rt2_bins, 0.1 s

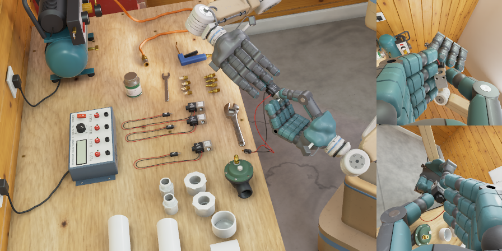R 550 -263 1208, 11 90 -42, 68 23 69, 19, tips 0 -24 180, 43 21 184, 14 21 184, -14 21 184, -43 21 184. L 564 -193 1171, -3 -90 43, -24 42 87, 12, tips 0 24 179, 43 -14 183, 14 -14 183, -14 -14 183, -43 -14 183. Camera 1690 513 2359, -52 -51 -69, -61 78 -11

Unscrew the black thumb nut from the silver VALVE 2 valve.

0 128 128 128 128 133 125 225 128 128 128 128 128 128 128 128 128 128 128 128 128 128 128 128 128 128 128 128 128 255 128 128 128 128 128 128 128 128 128 128 128 128 128 128 128
